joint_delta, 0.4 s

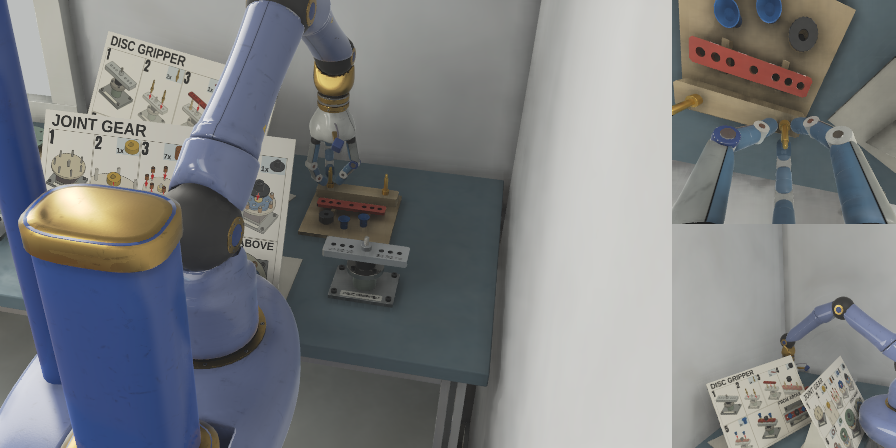R joints 7 49 3 81 -2 51 -83, 607 -52 51, -1 1 -100, 20 98 0, 19, tips 0 -17 147, 16 9 147, -16 9 147. Torso joints 575. Base. Camera -718 -334 860, 81 16 -56, 21 -98 2

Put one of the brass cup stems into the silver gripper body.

R500500500500500500500483t500510500i493496500m507496500 B500500500
